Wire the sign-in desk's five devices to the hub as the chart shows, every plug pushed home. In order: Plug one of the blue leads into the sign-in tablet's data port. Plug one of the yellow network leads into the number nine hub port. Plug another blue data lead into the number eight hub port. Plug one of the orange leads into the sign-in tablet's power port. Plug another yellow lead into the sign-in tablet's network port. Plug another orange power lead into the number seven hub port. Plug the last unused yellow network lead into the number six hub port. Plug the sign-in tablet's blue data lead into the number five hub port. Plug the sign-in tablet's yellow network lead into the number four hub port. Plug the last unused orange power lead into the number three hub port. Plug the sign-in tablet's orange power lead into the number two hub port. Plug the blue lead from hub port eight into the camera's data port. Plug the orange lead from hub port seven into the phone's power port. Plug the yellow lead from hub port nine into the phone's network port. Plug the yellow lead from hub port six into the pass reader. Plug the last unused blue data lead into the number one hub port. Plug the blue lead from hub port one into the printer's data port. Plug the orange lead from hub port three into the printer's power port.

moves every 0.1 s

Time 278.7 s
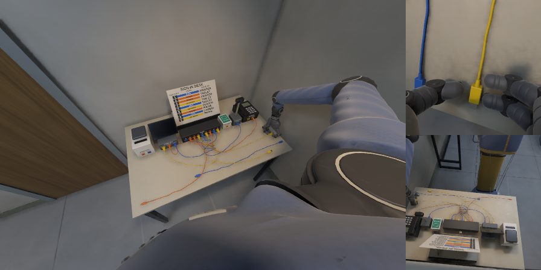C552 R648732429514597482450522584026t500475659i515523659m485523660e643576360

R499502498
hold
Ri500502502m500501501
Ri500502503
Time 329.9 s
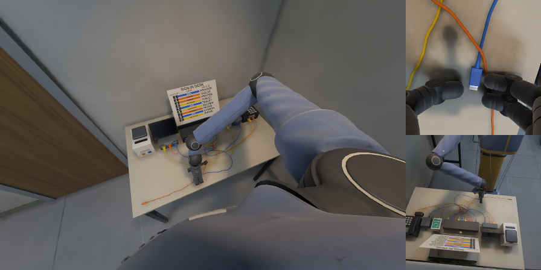C552 R489732338495600498542500409026t500475659i515523660m485523660e571588390

R497499507e502496501
R496498510e505496501
R496499511e504496501
R497499511e503495501
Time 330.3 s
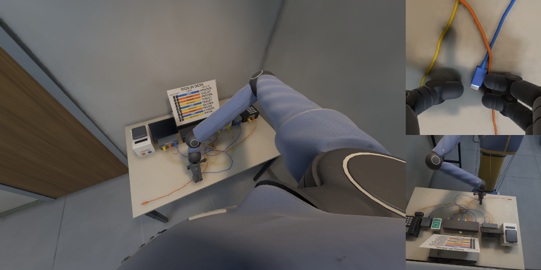C552 R488731342495600498542500409026t500475659i515523660m485523660e571586391

R496499511e503496501
R496499511e503497501
R497499509e503497501
R498498505
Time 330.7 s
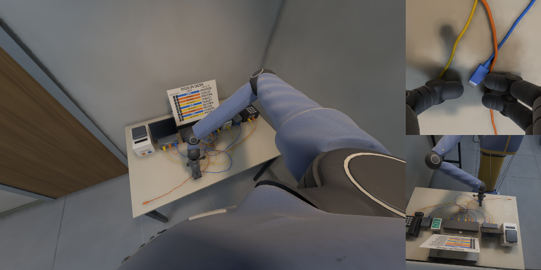C552 R487731347495600498542500409026t500475659i515523660m485523660e571585391

hold
R500497497
R501493495
R500485496
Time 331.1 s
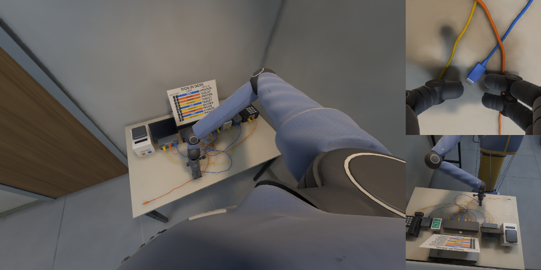C552 R487730346495600498542500409026t500475659i515523660m485523660e571584391

R501480498501501500500
R505480499502506501500
R511483499502511501500
R514485499503513500500
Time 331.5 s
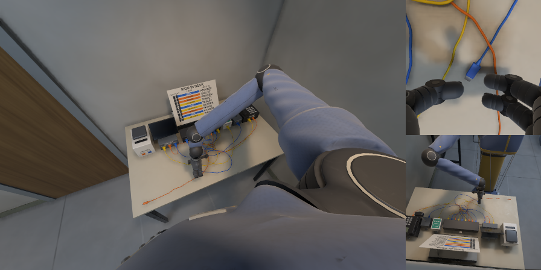C552 R490722347494600501531503405026t500475659i515523660m485523660e576580392

R513487500503513500500e514493499
R508492500502508500500e510496499
R502497499501503500500e505498500
hold
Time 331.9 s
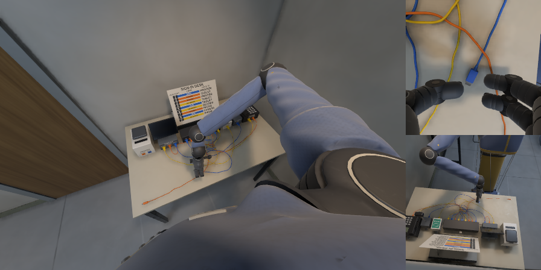C552 R493719347494600504521506402026t500475659i515523660m485523660e579578391

hold
R502508502500507499500
R503517503500514498500
R503521502500516497500
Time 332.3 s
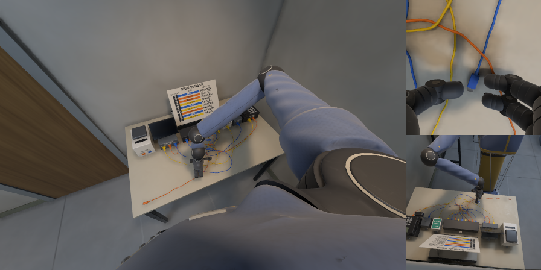C552 R494723348496600505511505401026t500475659i515523660m485523660e578581391

R501520501501515497500
R500516500501510498500
R500511499500505499500
R500505503500504500500
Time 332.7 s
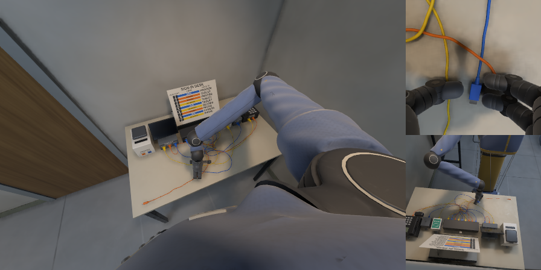C552 R494731349500600505495505400026t500475659i515523660m485523660e575587390

R501501506501504501500
R501499504501503502500
R500500501500501503500
R500504499e509501498
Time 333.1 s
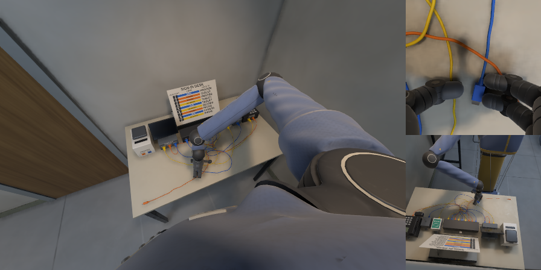C552 R495732351497600506491505401026t500475659i515523660m485523660e579588389

R500507499e504502499
R499505499
hold
hold
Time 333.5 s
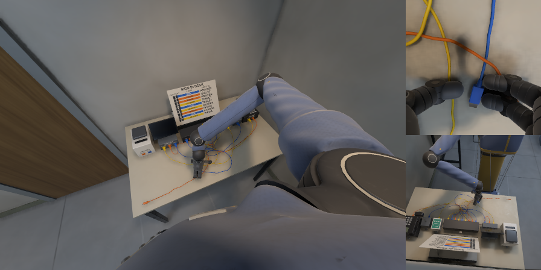C552 R495733351497600505491505400025t500475659i515522658m485523660e579588389

R501502500i500502503m500501501
R502501499
Rm500502501
hold
hold
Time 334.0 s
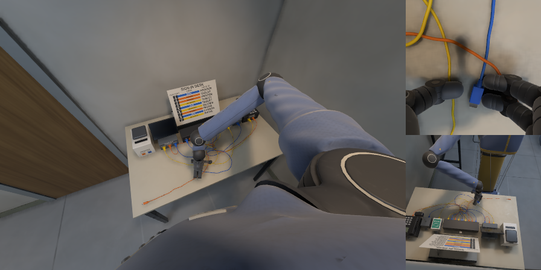C552 R495733351497600505491505401026t500475659i515523659m485523660e579588389

Rt500505500i500497502m500495500
Ri500496501m500495500
Rt500505500m500495500
R501502500t500503500i500496501m500495500
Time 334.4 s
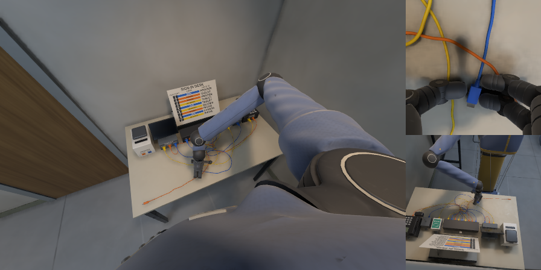C552 R495733350497600505491505401016t500480659i515519659m485518660e579588389

Rt500503500i500496501m500495500
Rt500503500m500495500
Rt500504500i500497501m500495500
Rt500499499i500497501m500501500
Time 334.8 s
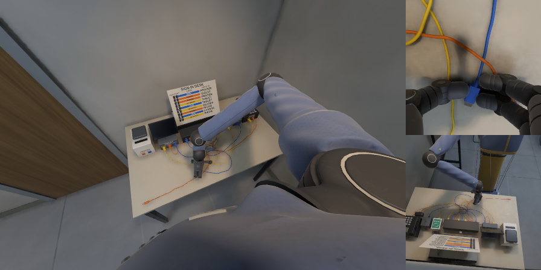C552 R495733350497600505491505401010t500483659i515516659m485515660e579588389

Ri500497501
Ri500496501
Rt500499500
Ri500497501
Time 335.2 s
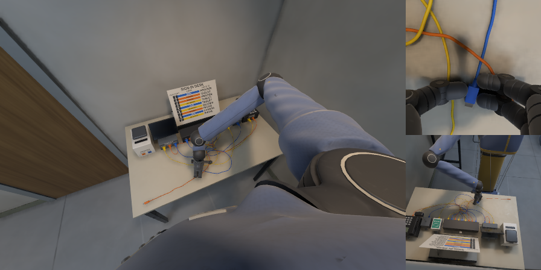C552 R495733350497600505491505401012t500481658i515514659m485516660e579588389

Ri500496501
hold
R500501500501500501500
Rt500504498i500499500m500498499
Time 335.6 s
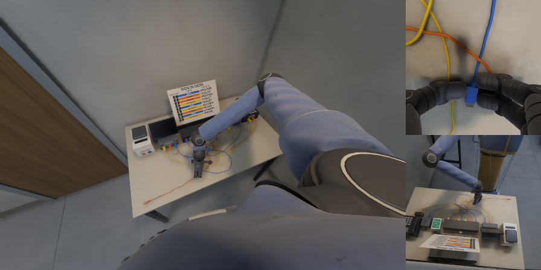C552 R495733350496600505491505401011t500480658i515511659m485516660e580588389

Rt500511495i500494497m500492496
Rt500517491i500490494m500487493
R500501500t500517491i500488494m500486493
hold
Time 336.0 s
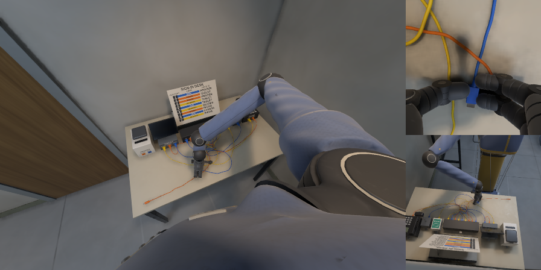C552 R495733350496600505491505401007t500484658i515511658m485515659e580588389

Rt500516490i500487494
Rt500517490m500485493
hold
hold
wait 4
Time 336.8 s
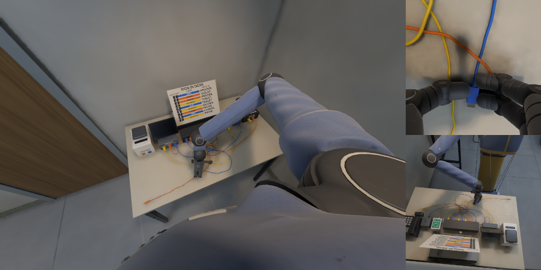C552 R495733351496600505491505401007t500484658i515511659m485515660e580588389

R500500499
R500496499
R500489499
R500482499
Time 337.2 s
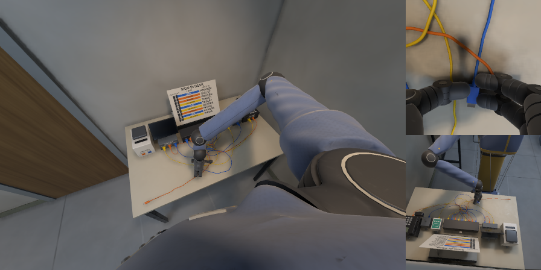C552 R495730350496600506491505401006t500484658i515511659m485515660e581587389

R500477499
R499474499t500517489i500486492m500484491
R499478499e501485503
R499489498
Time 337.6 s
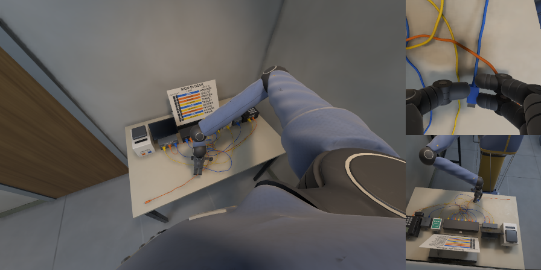C552 R495721350495600506491506401006t500484658i515511659m485515660e582581390

hold
R500499499500500499500
hold
hold
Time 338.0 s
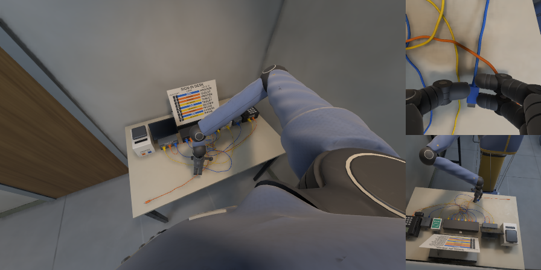C552 R495721350496600506491506401006t500484658i515511660m485515660e581580390

R492489500500503500500
R484479501500507500500
R475472503500510500500
R469470503500512499500
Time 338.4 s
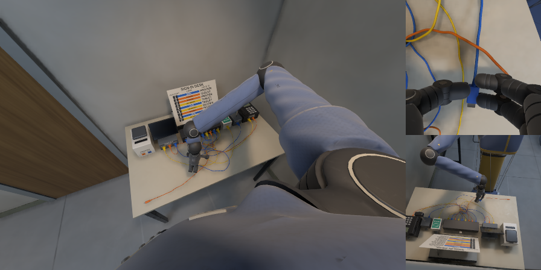C552 R488712352497600506479505402006t500484658i515511660m485515660e576577392

R461471505499513499500e463483508
R454476506499514499500
R450483507500515499500
R449490506500515499500
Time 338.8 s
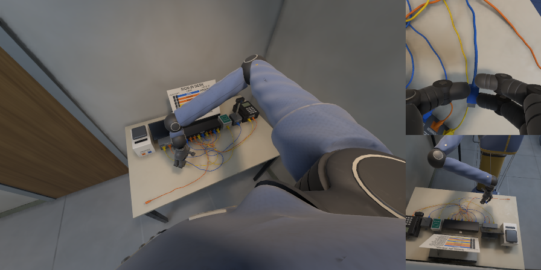C552 R468703355499600506459505409006t500484658i515511660m485515660e558572395

R447495507499515500500
R447497508499514500500e456504497
R448499508500514500500e456503496
R447499507500515500500e456504494
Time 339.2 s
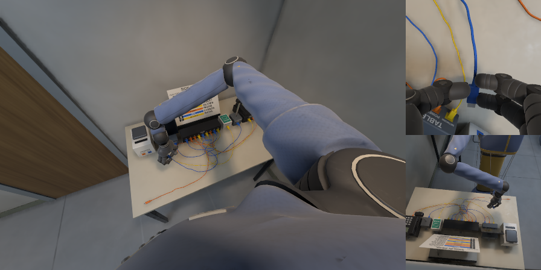C552 R446703359501600504440504420006t500484658i515511660m485515660e537573394

R447500506500515500500
R447502507500514500500
R450509508500514500500
R452517507500515501500
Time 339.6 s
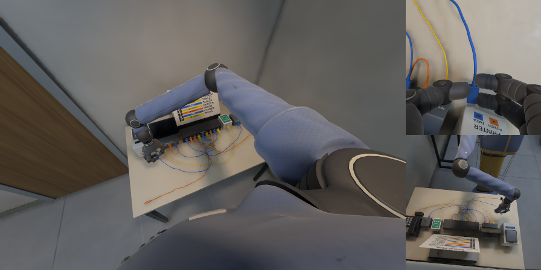C552 R426705362503600503425504433006t500484658i515511660m485515660e518578389

R460527506501515501500
R469534505501514501500
R477535506501512501500e479525485
R482532508501510501500e484520487
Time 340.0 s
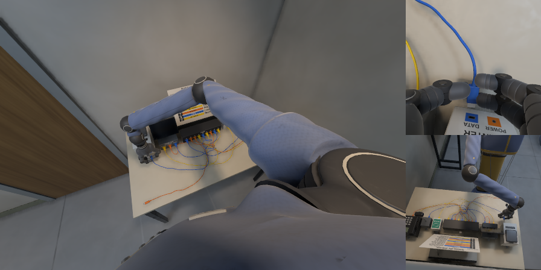C552 R411721366503600502412504452006t500484658i515511660m485515660e505589382

R486524512501506501500
R489516515501503501500
R491508514
R494503512
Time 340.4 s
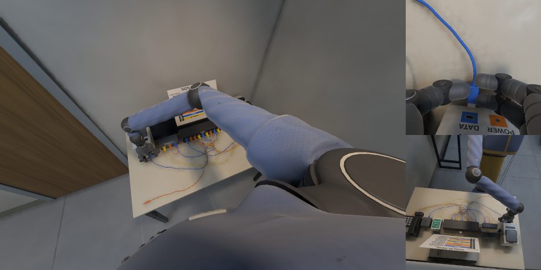C552 R406727372503600502410503456006t500484658i515511660m485515660e500593378

R497500507
hold
hold
hold
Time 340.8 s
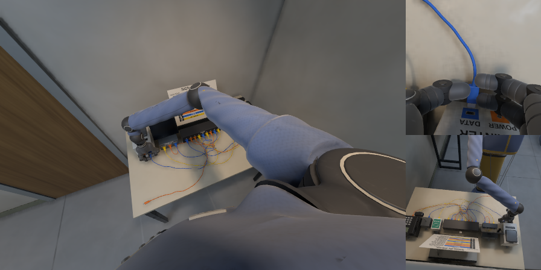C552 R405727373502600502410503456006t500484658i515511660m485515660e500593378

R499498501499500500500
R498497503498500500500
R497498504
R497499503
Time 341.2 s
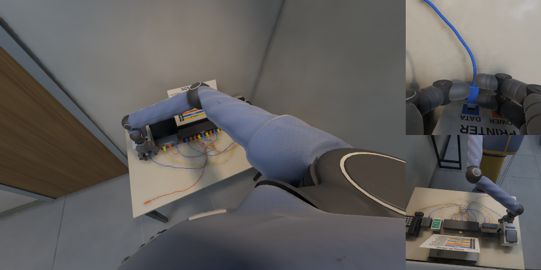C552 R405727375502600501410502456006t500484658i515511660m485515660e500593378

R498499502
R499498502
R499498503
R498499503
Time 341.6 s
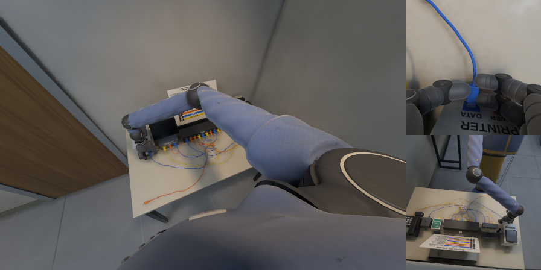C552 R404727376502600500410502456006t500484658i515511660m485515660e499593378

hold
hold
R498498502
R497498504
R497498506
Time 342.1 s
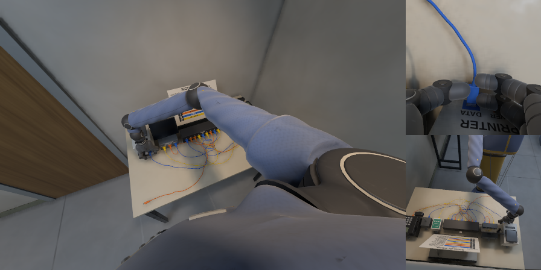C552 R404727377502600500410502456006t500484658i515511660m485515660e499593378

R496498506
R496498508
R496498508
hold
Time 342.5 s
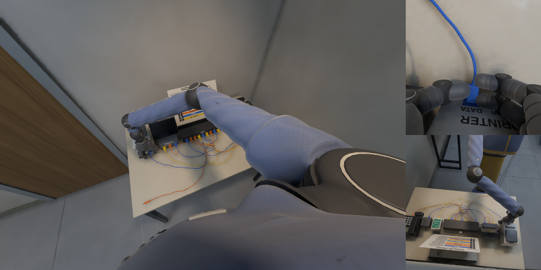C552 R403727378502600501410502456006t500484658i515511660m485515660e498593378

hold
R498498502
R500498499
R500498498
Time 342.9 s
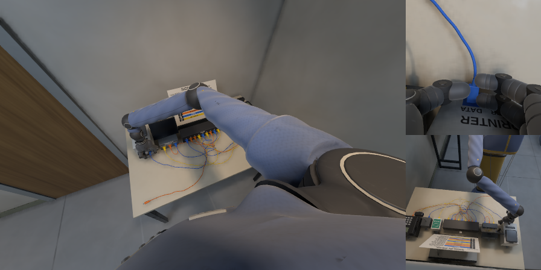C552 R403727378502600501410502456006t500484658i515511660m485515660e498593378

hold
hold
Rt500515490i500488493m500486493
Rt500507495i500497497m500494496
Rt500497500i500507500m500503499
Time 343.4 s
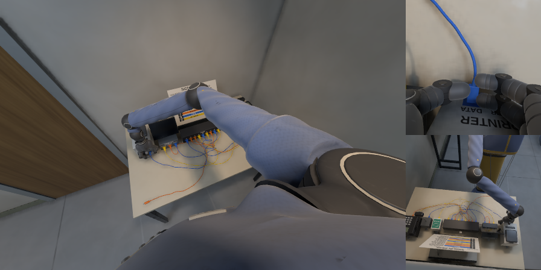C552 R403727378502600501410502456007t500484658i515511660m485515660e499593377

Rt500493500i500510500m500506500
Rt500492501i500511501m500506500
Ri500506501m500506501
Rt500498500m500504500
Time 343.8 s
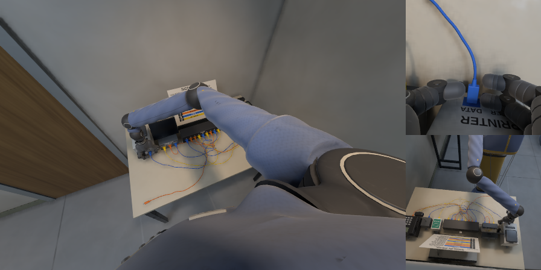C552 R403727378502600501410502456023t500477659i515522660m485522660e499593377

hold
Rt500501500
R499499498
R498499498
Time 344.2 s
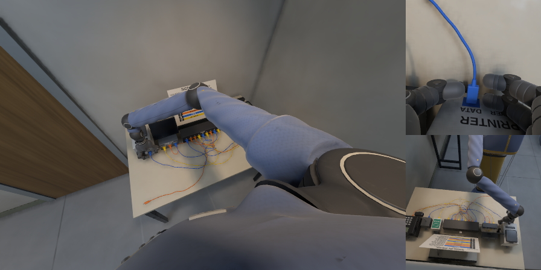C552 R403727377502600501410502456023t500477659i515522660m485524660e499593377

R498499498m500499500
hold
R499499499m500498500
R499497499
R499493499
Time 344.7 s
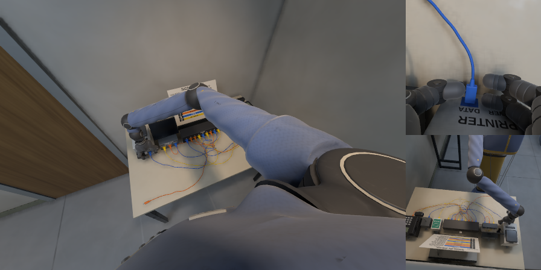C552 R403727377502600501410502456023t500477659i515522660m485522660e498593377

R500487497m500499500
R502482494
R504478488e505488506
R507474481e508485508
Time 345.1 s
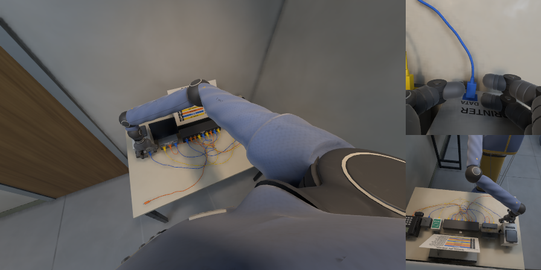C552 R404720375502600501410502456022t500477659i515522660m485521660e500589379

R507478482
R503489491
R500497496
hold
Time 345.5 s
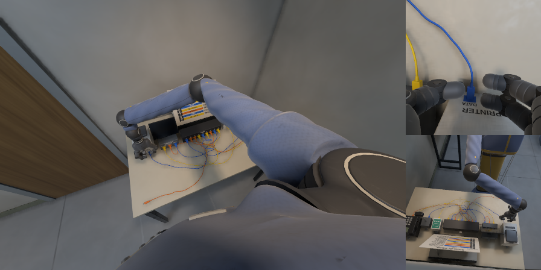C552 R405714371502600501410502456022t500477659i515522660m485521660e502586381

hold
R502494488500498500500t500498500i500502500m500502500
R504488477500496500500
R504486473500490500500
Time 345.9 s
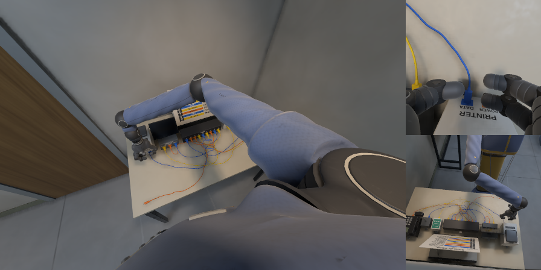C552 R406713367502600501411502454024t500476659i515523660m485522660e503585382

R504488473500485500500
R503490473501483500500
R503492472501482500500
R504493471500482500500
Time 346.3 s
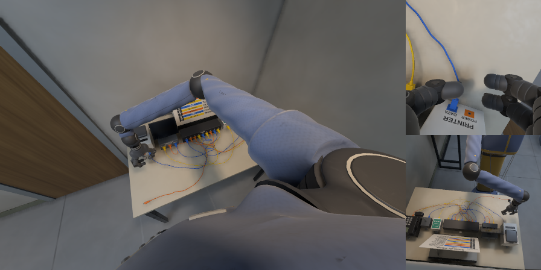C552 R408708355501600502426502433026t500475659i515524660m485523660e502582383

R504494471500482500500e496493500
R504495471500482500500e494493499
R504496471500482500500e495495499
R504497471500482500500e494497498
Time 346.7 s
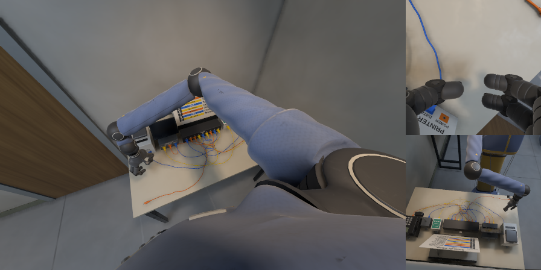C552 R410706342499600503447502415026t500475659i515524660m485523660e500579382

R505499471500482500500e494498498
R505500471500482500500
R504500471500482500500
R503500471500482500500
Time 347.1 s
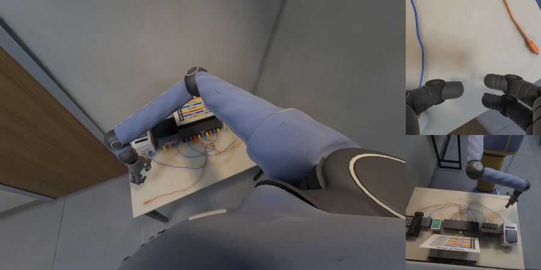C552 R412706330498600503472502404026t500475659i515524660m485523660e497578381

R504502471500482500500
R505503471500482501500
R504504471500482501500
R504506471500482500500e489502494
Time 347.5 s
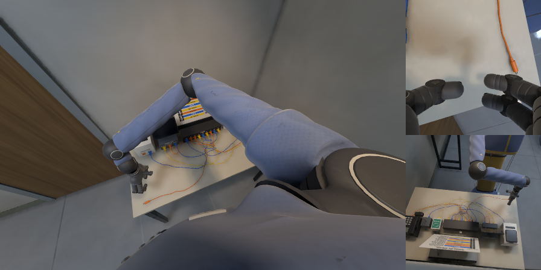C552 R414707318496600502499502400026t500475659i515524660m485523660e493579379

R504507471499482500500e489501494
R504509473500483500500e491505494
R504511474500482501500e492509493
R503513475500482501500e492509493
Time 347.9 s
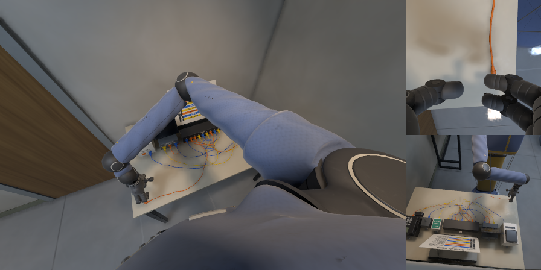C552 R416711308496600501523502403026t500475659i515524660m485523660e488581376

R503515477499482500500e492507494
R503516478499483500500e492509493
R503514481500485501500
R502509488500491501500
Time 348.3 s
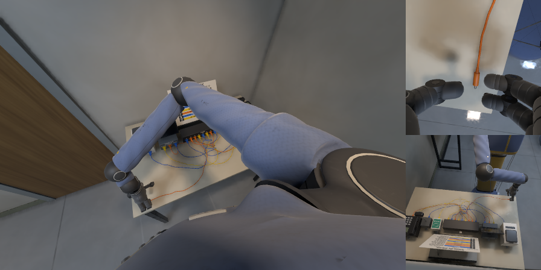C552 R418719298495600499550502413026t500475659i515524660m485523660e484584373

hold
hold
hold
R501509501
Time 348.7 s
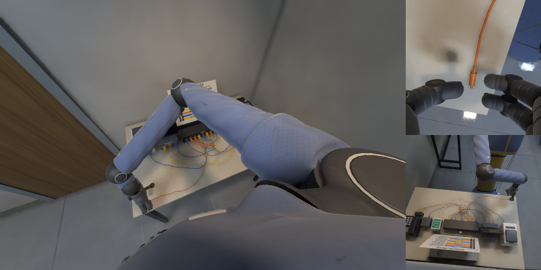C552 R418720297494600499552502415026t500475659i515524660m485523660e483585372

R503519503
R503523503
R502521503
R501518501501499500500
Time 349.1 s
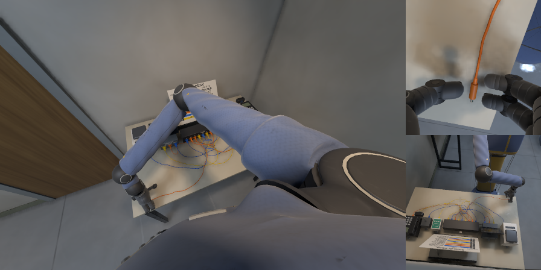C552 R419729298495600499552502415026t500475659i515524660m485523660e485591371

R500514500
R500510499500500500500
R500506498
R500504499
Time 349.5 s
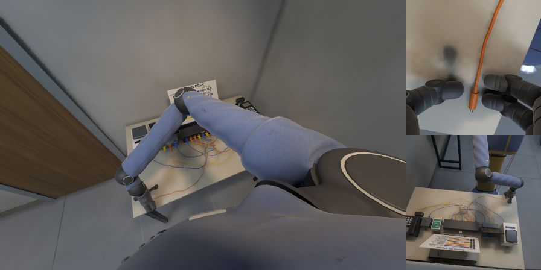C552 R419733299495600499553502415025t500475659i515523659m485523660e486594371

hold
Ri500501503
Ri500502503m500501501
Rt500504501i500498503m500497501
Rt500505501i500497502m500496501
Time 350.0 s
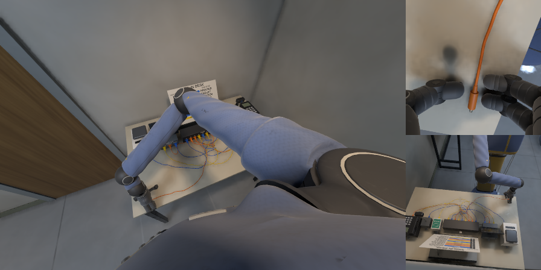C552 R419733299495600499553501415022t500477658i515522659m485522660e485594371

Rm500496501
Rt500503500i500497501m500495500
Rt500503500i500497501m500495500
Rm500495500
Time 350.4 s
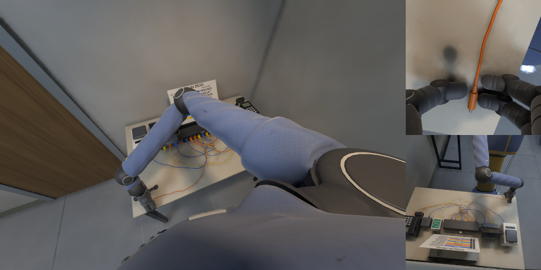C552 R419733299495600499553501415013t500482658i515519658m485516660e485594371

Rt500503501i500497502m500496501
Rt500503501i500497502m500496501
Rt500503501m500496501
Rt500498500i500497501m500499500
